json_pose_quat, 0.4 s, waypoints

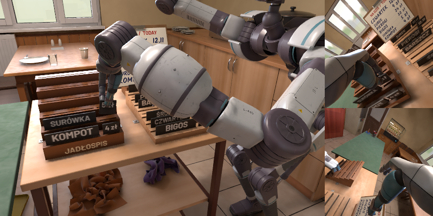R 723 -221 511, 0 0 -100, 100 0 0, 119, tips 21 -14 152, 30 130 154, 6 130 155. L 842 83 146, 18 -11 -98, -9 99 -13, 0, tips 21 -46 153, 33 -65 154, 9 -66 154. Base. Camera 889 829 454, -28 -86 -42, -95 30 1
{"right": {"position": [0.723, -0.221, 0.511], "rotation": [0.000, 0.707, 0.707, 0.000], "gripper": 0.119, "thumb": [0.021, -0.014, 0.152], "index": [0.030, 0.130, 0.154], "middle": [0.006, 0.130, 0.155]}, "left": {"position": [0.842, 0.083, 0.146], "rotation": [0.086, -0.049, 0.993, -0.059], "gripper": 0.000, "thumb": [0.021, -0.046, 0.153], "index": [0.033, -0.065, 0.154], "middle": [0.009, -0.066, 0.154]}, "base": [0.000, 0.000, 0.000]}

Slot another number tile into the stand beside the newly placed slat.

{"left": {"position": [0.842, 0.082, 0.142], "thumb": [0.024, -0.068, 0.144], "index": [0.031, -0.054, 0.151], "middle": [0.008, -0.056, 0.149]}}
